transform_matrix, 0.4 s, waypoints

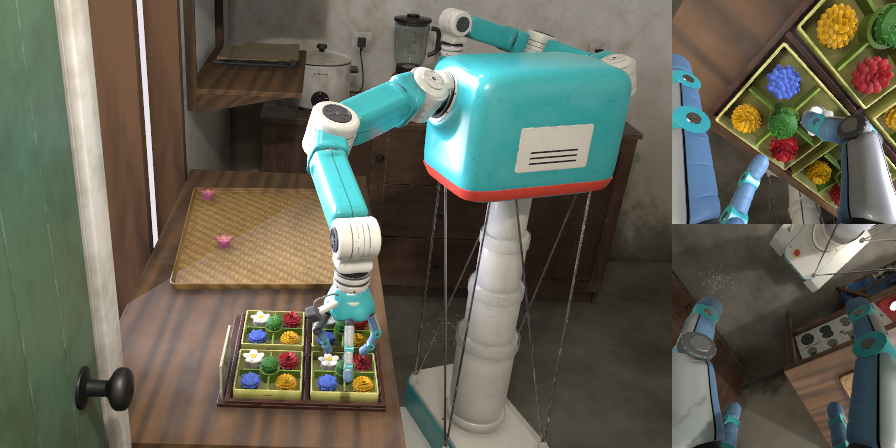R 353 21 280, 0 0 -100, 0 100 0, 126, tips 0 -73 123, 72 0 123, 0 72 123, -72 0 123. L -428 596 81, 1 1 -100, 32 95 1, 46, tips 0 29 124, 91 0 113, 0 -30 123, -92 0 113. Base. Camera -1352 978 792, 84 -32 -43, -33 -94 5
right matrix: -1.000 0.000 -0.001 0.353 0.000 1.000 0.000 0.021 0.001 0.000 -1.000 0.280; gripper: 0.126; thumb: 0.000 -0.073 0.123; index: 0.072 0.000 0.123; middle: 0.000 0.072 0.123; ring: -0.072 0.000 0.123
left matrix: -0.949 0.316 0.011 -0.428 0.316 0.949 0.010 0.596 -0.007 0.013 -1.000 0.081; gripper: 0.046; thumb: 0.000 0.029 0.124; index: 0.091 0.000 0.113; middle: 0.000 -0.030 0.123; ring: -0.092 0.000 0.113
base: 0.000 0.000 0.000

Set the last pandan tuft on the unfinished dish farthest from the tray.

right matrix: -1.000 0.000 -0.001 0.354 0.000 1.000 0.000 0.021 0.001 0.000 -1.000 0.280
left matrix: -0.948 0.317 0.015 -0.429 0.317 0.948 0.001 0.596 -0.013 0.006 -1.000 0.128; thumb: 0.000 0.030 0.124; index: 0.094 0.000 0.110; ring: -0.094 0.000 0.110
